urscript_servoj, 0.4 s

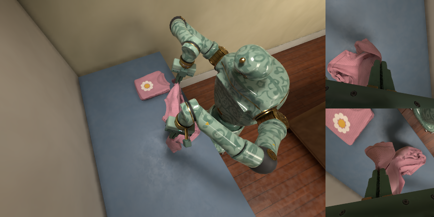R joints 143 38 -84 113 158 -126 64, 453 -145 308, 25 -1 -97, -83 52 -22, 3. L joints 138 25 -93 82 140 -116 -25, 604 118 301, 30 -1 -95, 82 -51 26, 2. Torso joints 171. Base. Camera 711 296 971, -16 -43 -89, -92 39 -2
servoj([2.5014, 0.6688, -1.4643, 1.9757, 2.7579, -2.2001, 1.1112]) # right
rq_move(247) # right
servoj([2.4056, 0.4285, -1.6149, 1.4250, 2.4497, -2.0232, -0.4347]) # left
rq_move(249) # left
set_torso([0.171])
set_base([0.000, 0.000, 0.0000])

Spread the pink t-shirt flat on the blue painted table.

servoj([2.5027, 0.6393, -1.3722, 1.8228, 2.7852, -2.3713, 0.8799]) # right
rq_move(243) # right
servoj([2.5984, 0.4916, -1.7021, 1.4933, 2.5805, -2.0296, -0.1996]) # left
rq_move(246) # left
set_base([0.000, 0.000, 0.0005])
